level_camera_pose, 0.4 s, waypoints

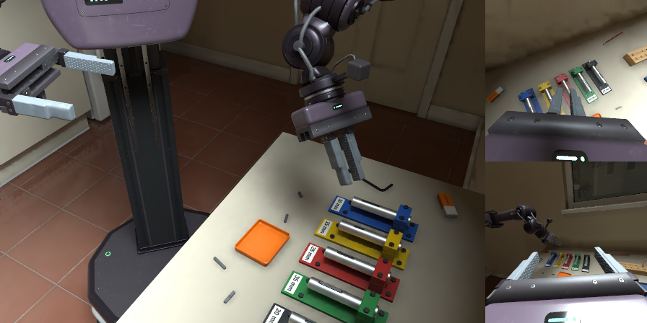R -211 284 519, 98 7 -20, -20 2 -98, 110. L 169 430 508, 32 75 -58, -88 1 -47, 14. Camera 606, 0 62 78, 100 0 0
R447571380598507480480502402110 L542608377532575442412501453014

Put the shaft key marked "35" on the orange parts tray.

L536615363540580456425500433014
